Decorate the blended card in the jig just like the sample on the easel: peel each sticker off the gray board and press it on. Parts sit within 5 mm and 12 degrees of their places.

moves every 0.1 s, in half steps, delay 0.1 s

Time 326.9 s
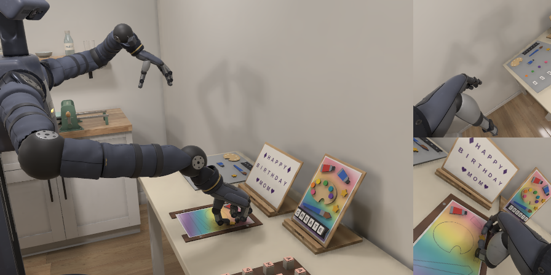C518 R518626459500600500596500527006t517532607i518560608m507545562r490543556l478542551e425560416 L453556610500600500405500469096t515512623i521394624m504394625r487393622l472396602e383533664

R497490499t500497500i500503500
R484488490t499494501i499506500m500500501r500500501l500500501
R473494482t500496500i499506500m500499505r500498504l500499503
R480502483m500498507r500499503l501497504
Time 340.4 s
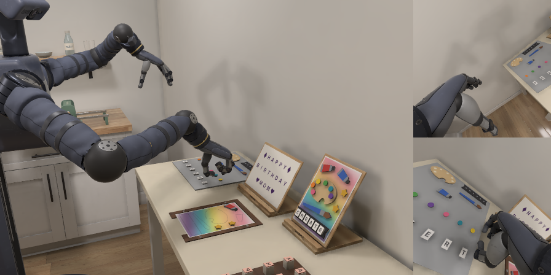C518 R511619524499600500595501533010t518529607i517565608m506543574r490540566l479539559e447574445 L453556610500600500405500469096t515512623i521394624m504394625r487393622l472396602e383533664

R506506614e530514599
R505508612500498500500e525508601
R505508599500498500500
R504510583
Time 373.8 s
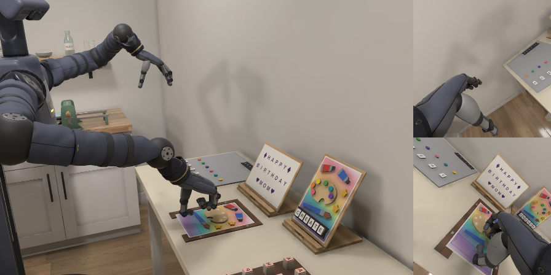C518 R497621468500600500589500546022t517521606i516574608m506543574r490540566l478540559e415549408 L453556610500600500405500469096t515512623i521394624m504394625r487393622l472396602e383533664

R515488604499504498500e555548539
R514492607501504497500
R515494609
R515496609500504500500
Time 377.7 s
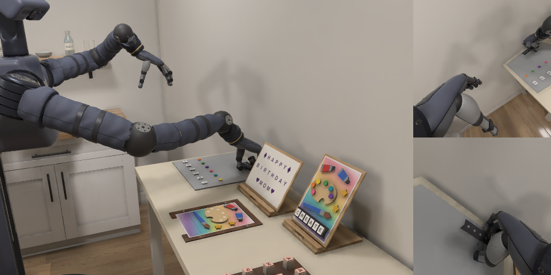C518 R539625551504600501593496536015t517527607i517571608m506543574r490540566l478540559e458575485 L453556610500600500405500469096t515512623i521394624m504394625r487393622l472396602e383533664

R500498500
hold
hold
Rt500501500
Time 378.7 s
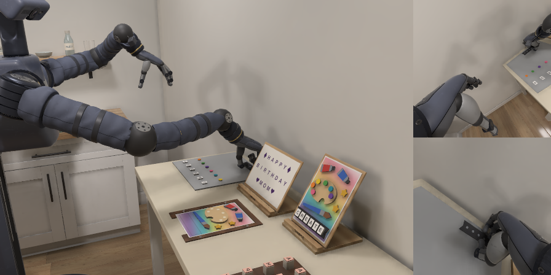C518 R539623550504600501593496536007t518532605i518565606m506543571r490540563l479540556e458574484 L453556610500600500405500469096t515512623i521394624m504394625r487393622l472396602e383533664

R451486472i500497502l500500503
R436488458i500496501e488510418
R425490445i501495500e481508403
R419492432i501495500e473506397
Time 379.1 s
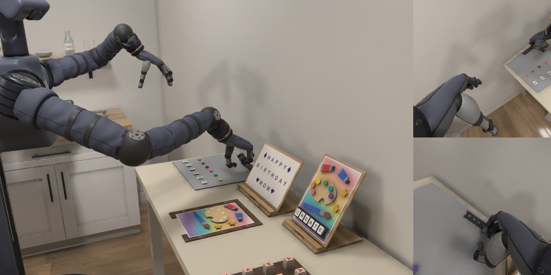C518 R528620544504600501593496535010t517527606i518562608m506543574r490540566l479539560e456576472 L453556610500600500405500469096t515512623i521394624m504394625r487393622l472396602e383533664

R422494422i501495500
R430494415i500495500
R440496408i500495500
R449498401i501495499
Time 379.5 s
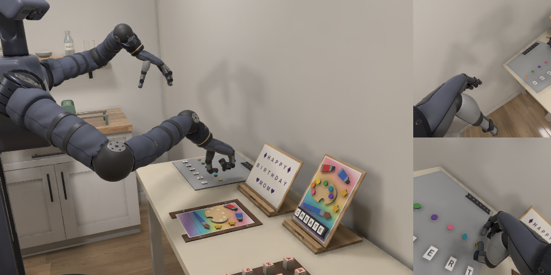C518 R512619527505600501593495535007t517527606i519556608m506543575r490540566l479539560e449577450 L453556610500600500405500469096t515512623i521394624m504394625r487393622l472396602e383533664

R458498396t500502500i500499499
R465500394t500505499i500497498m500500498r500500498l500500498
R472500394t500505500i500498500m499500500r499500500l501500500
R476502394t500505501r500500501
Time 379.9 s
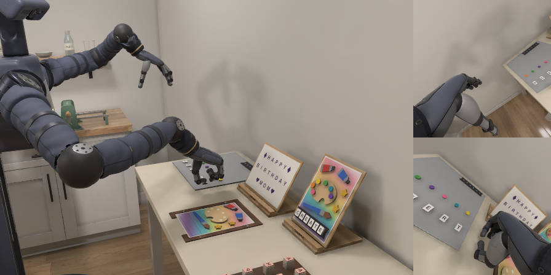C518 R503619505504600501593496536002t517530606i519552607m506543574r490540565l479539559e437571429 L453556610500600500405500469096t515512623i521394624m504394625r487393622l472396602e383533664

R478504394t500504501m500500501r500500501l500500501
R477504392t500505500
R475506392t500505499
R473508397t500505500
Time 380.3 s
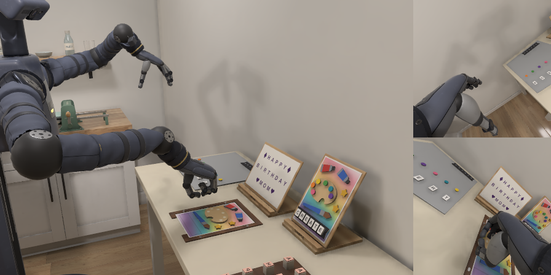C518 R498619482504600501593496536000t518536607i519551608m506543574r490540566l479539560e423559414 L453556610500600500405500469096t515512623i521394624m504394625r487393622l472396602e383533664

R472510408t500505500
R473512425t500504500
R478514446t500500499
R485514467t500502498i500497498m500500498r500500498l501500498
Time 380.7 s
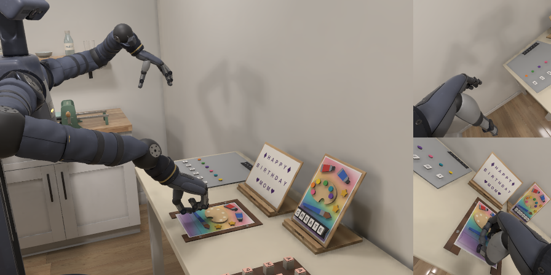C518 R492621464504600501593496536000t517540607i519552608m506543574r490540566l478539560e412545407 L453556610500600500405500469096t515512623i521394624m504394625r487393622l472396602e383533664

R493516484m500500497r500500497l501500497
R499518496m500500497r500500497
R500516500m500500497r500500497l500500498
R499510503m500500497l500501498
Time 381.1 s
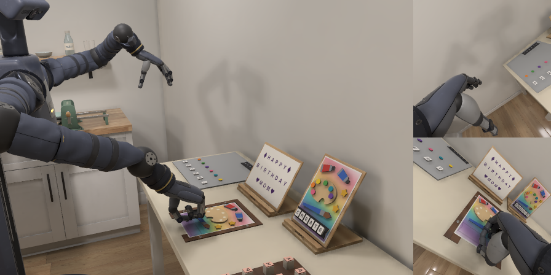C518 R491625461504600501593496536000t517539606i519551607m507543571r490540563l479539557e410543406 L453556610500600500405500469096t515512623i521394624m504394625r487393622l472396602e383533664

Rr500501498
hold
R500500500
Rm500500499
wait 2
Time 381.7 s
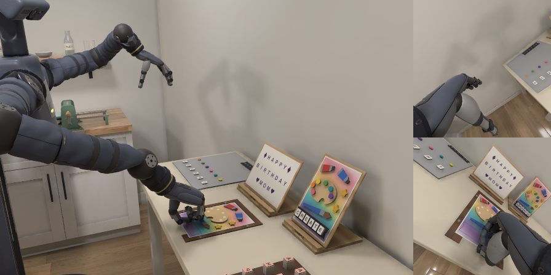C518 R490626461504600501593496536000t517539606i519551607m507544568r490541561l479540555e410544406 L453556610500600500405500469096t515512623i521394624m504394625r487393622l472396602e383533664

R500492500t501500500i500500499m500500501
R501484502t500493502i499509501m500500502r500500502l500500501
R504478513t500486502i498518501m500500505l500500502
R509480529t499484500i498516500m500500505r500501503l500500503
R517484551t499488499i498514500m500499503r500500502l500500502
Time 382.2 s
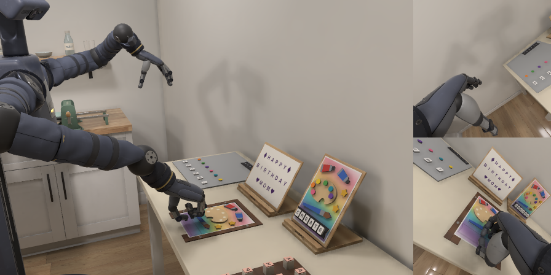C518 R491623462504600501593496536002t517534608i518559608m507543570r490541563l479540556e410543406 L453556610500600500405500469096t515512623i521394624m504394625r487393622l472396602e383533664

R523486570m500500502r500500502
R525488591l500499501
R527490601t500499500i500501500r500499501e562564543
R528492606
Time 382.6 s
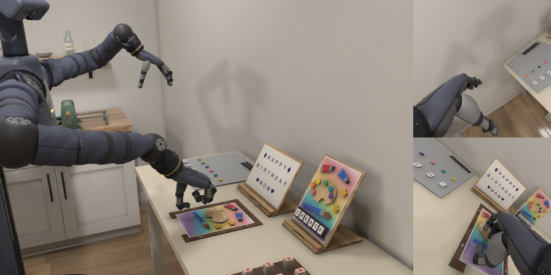C518 R495620476504600501593496536021t516522607i517572608m507543574r490541565l478540558e417553410 L453556610500600500405500469096t515512623i521394624m504394625r487393622l472396602e383533664

R528492606500500500500r500499501l501500501
R528496605
R530498604
R532498603500500500500
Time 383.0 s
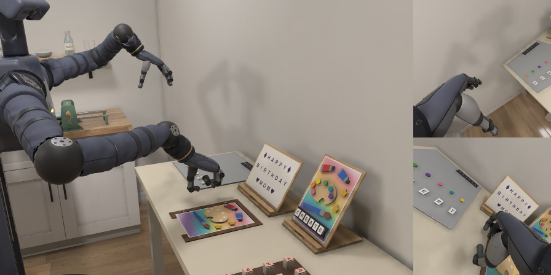C518 R502619499503600501593497536021t517522607i517573608m507543574r490540566l479539560e432566423 L453556610500600500405500469096t515512623i521394624m504394625r487393622l472396602e383533664

R534500605
R539500601
R547500598500500500500
R554502594
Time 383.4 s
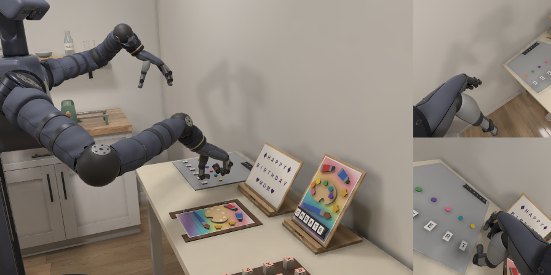C518 R510619521502600501593497536021t517522607i517573608m507543574r490540566l479539560e445576442 L453556610500600500405500469096t515512623i521394624m504394625r487393622l472396602e383533664

R559504590e541502600
R568506581e537492601
R576506572
R574510558
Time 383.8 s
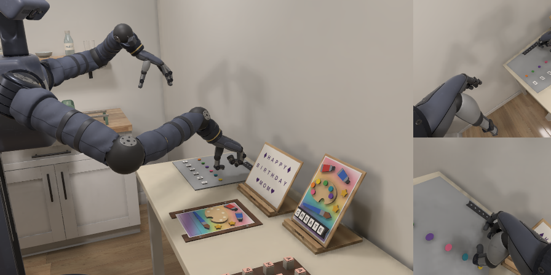C518 R523619540502600501593498536021t517522607i517573608m507543574r490540566l479539560e454576463 L453556610500600500405500469096t515512623i521394624m504394625r487393622l472396602e383533664

R567512543
R552512525
R535512512
R518508503
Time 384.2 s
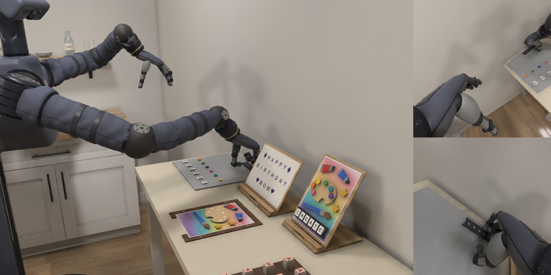C518 R536622550502600501593498536021t517522607i517573608m507543574r490540566l479539560e458574482 L453556610500600500405500469096t515512623i521394624m504394625r487393622l472396602e383533664

hold
R499502498500500500500
hold
hold
hold
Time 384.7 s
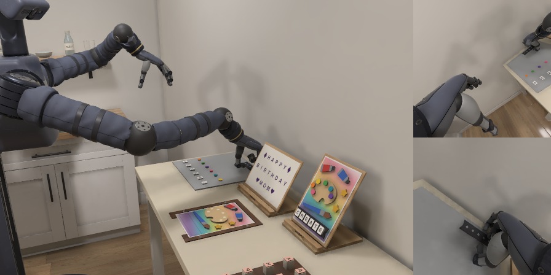C518 R539623550502600501593498536021t517522607i517573608m507543574r490540566l479539560e458574484 L453556610500600500405500469096t515512623i521394624m504394625r487393622l472396602e383533664

hold
R500508500
R500518500
hold
R500506500499502498500
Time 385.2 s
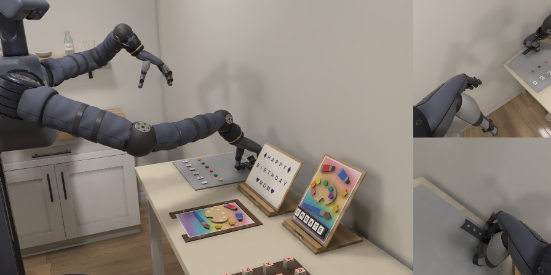C518 R539625550502600501593498536021t517522607i517573608m507543574r490540566l479539560e458574484 L453556610500600500405500469096t515512623i521394624m504394625r487393622l472396602e383533664

hold
R499500498500500500500
hold
hold
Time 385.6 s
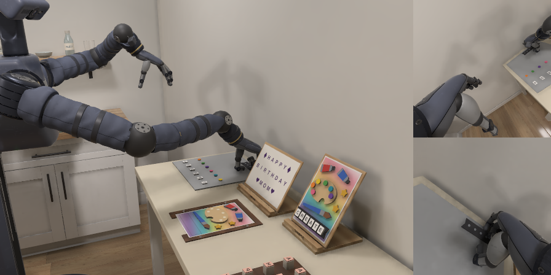C518 R539626550502600501594497535021t516522607i517573608m507543574r490540566l479539560e457575485 L453556610500600500405500469096t515512623i521394624m504394625r487393622l472396602e383533664

R503498501t501504500i501496500
Rt501505500i501495500
R503500503i501495500
R503500501i499500500
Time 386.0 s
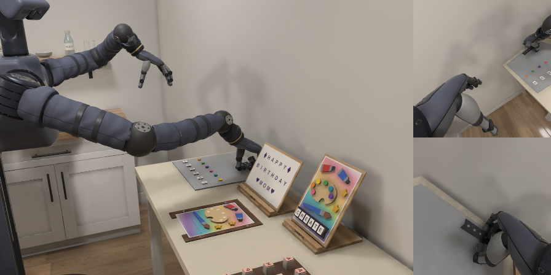C518 R539626550502600501594497535016t517525607i517569608m507543574r490540566l479539560e458574485 L453556610500600500405500469096t515512623i521394624m504394625r487393622l472396602e383533664

R503500501i499501500
R503500501t500501500
Rt500502500
Rt500503500
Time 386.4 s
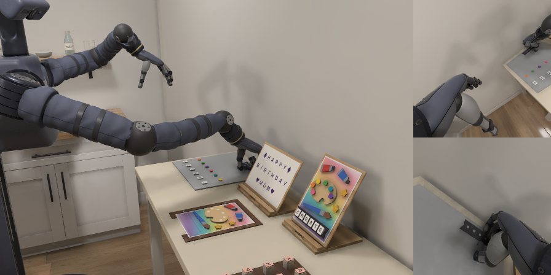C518 R540626551502600501594497535014t517527607i517570608m507543574r490540566l479539560e458574486 L453556610500600500405500469096t515512623i521394624m504394625r487393622l472396602e383533664

Rt500504500
Rt500503500
Rt500500499i500497499m500500499r500500499l500500499
Rt500501498i501495498m500500497r500500498l500500498
Rr500500497l500500497
R500498500t500502499m500500497r500500497
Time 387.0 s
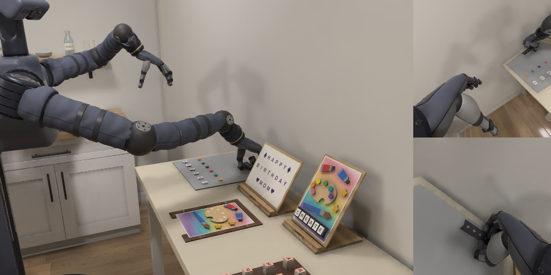C518 R540626551502600501594497535011t517529606i517567607m507543573r490540565l479539559e458574486 L453556610500600500405500469096t515512623i521394624m504394625r487393622l472396602e383533664

R500490500t500503499i500497499m500500497r500500497l500500498
R500484500t500504499i500496499m500500497r500500497l500500498
R499488498t501505499i501495499m500500497r500500497l500500498
Rt501505498m500500497r500500497l501501498
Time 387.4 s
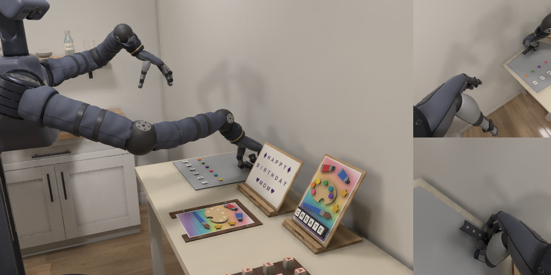C518 R540624551502600501594497535010t517529606i517567607m507543569r491540562l479540556e458574486 L453556610500600500405500469096t515512623i521394624m504394625r487393622l472396602e383533664

Rt501506498i501494498m500500497r500500497l501501498
R500500500m500500497l500501498
Rm500500497r499501498l500500498
Rm500501498l500500498
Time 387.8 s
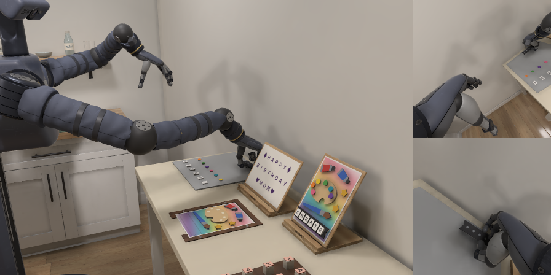C518 R540623551502600501594497535010t518529606i518566607m507544566r491540558l479541553e458573485 L453556610500600500405500469096t515512623i521394624m504394625r487393622l472396602e383533664

R497498499
R487492494m500501499r500501499l500501499
R472488484
R452486469
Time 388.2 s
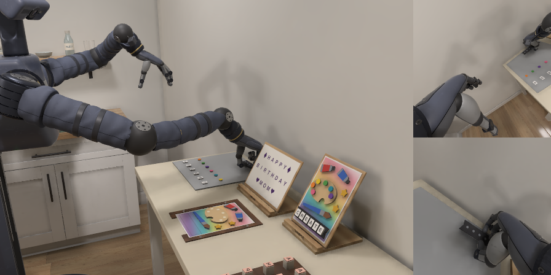C518 R539623550502600501594497535011t518529607i517566607m507544564r490541557l479541552e458574484 L453556610500600500405500469096t515512623i521394624m504394625r487393622l472396602e383533664

R436488458r500502499e488510413
R425490445
R419492432
R422492422
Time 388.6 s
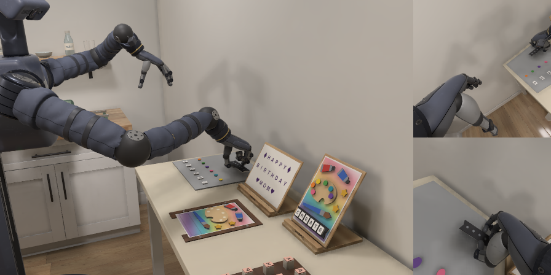C518 R526620542503600501594497535011t518529607i517566607m507545563r490543556l478542551e455576467 L453556610500600500405500469096t515512623i521394624m504394625r487393622l472396602e383533664

R430494414
R440496406
R449498401
R458498398
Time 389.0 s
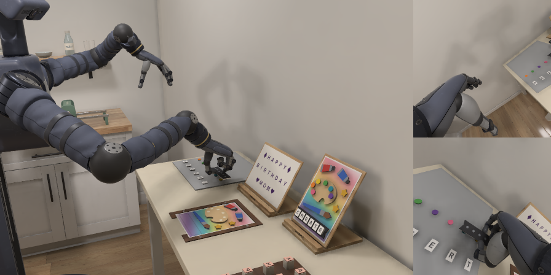C518 R511619524503600501594497535011t518529607i517566607m507545563r490543556l478542551e446576445 L453556610500600500405500469096t515512623i521394624m504394625r487393622l472396602e383533664

R464498396e444458407
R472500394e442448412
R475502392
R477504392
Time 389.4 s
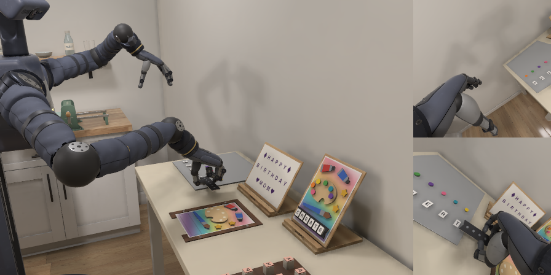C518 R503619502503600501594497535011t518529607i517566607m507545563r490543556l478542551e434568425 L453556610500600500405500469096t515512623i521394624m504394625r487393622l472396602e383533664

R477504392
R475506392
R472506395
R470508409
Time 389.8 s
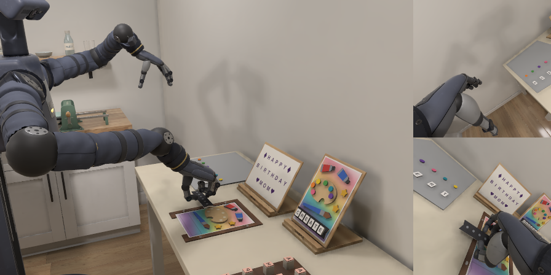C518 R497620479503600501594497535011t518529607i517566607m507545563r490543556l478542551e420555412 L453556610500600500405500469096t515512623i521394624m504394625r487393622l472396602e383533664

R473512425
R478516446
R484516465
R493516484
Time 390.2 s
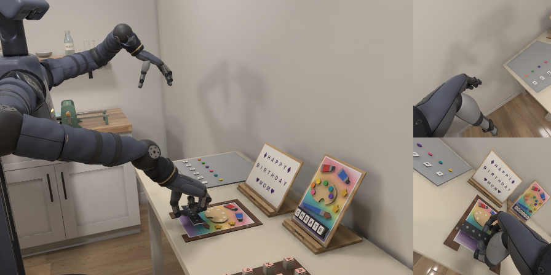C518 R491622463503600501594497535011t518529607i517566607m507545563r490543556l478542551e410544406 L453556610500600500405500469096t515512623i521394624m504394625r487393622l472396602e383533664

R497518497
R501514502
R501508502
R500504500
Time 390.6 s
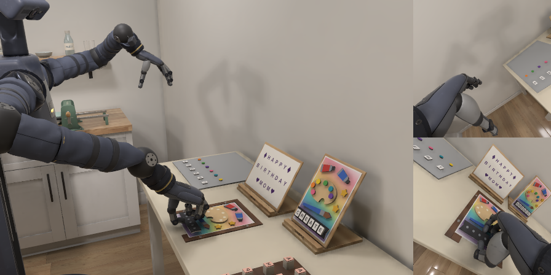C518 R490625461502600501594497535011t518529607i517566607m507545563r490543556l478542551e410543406 L453556610500600500405500469096t515512623i521394624m504394625r487393622l472396602e383533664

hold
hold
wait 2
R500500500500498500500t500503498i501497499
Rt501500500i500499500
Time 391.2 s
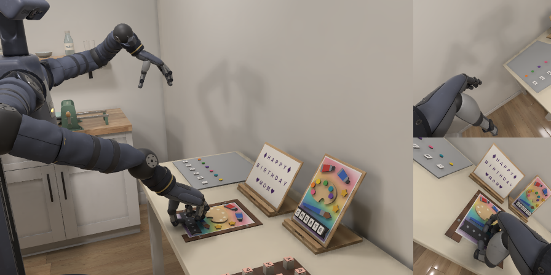C518 R490626461502600501594497535011t518529607i517566607m507545563r490543556l478542551e410544406 L453556610500600500405500469096t515512623i521394624m504394625r487393622l472396602e383533664

R500494500t500498500i500502500
R497488499
R489488491t499498500m500500501
R478494484i499500500m500499505r500498503l500499504
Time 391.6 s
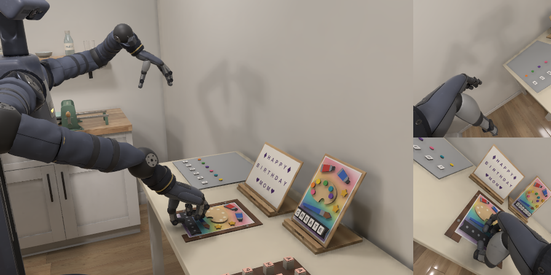C518 R490625461502600501593497536013t518528606i518567607m507545563r490543556l478542551e410543406 L453556610500600500405500469096t515512623i521394624m504394625r487393622l472396602e383533664

R483502487i500499500m500500506r500498506l500499503
R494508494t500499500m500500506r500499504l501498506
R499508498m500500506r500500502
R500506500r500500502l500500503
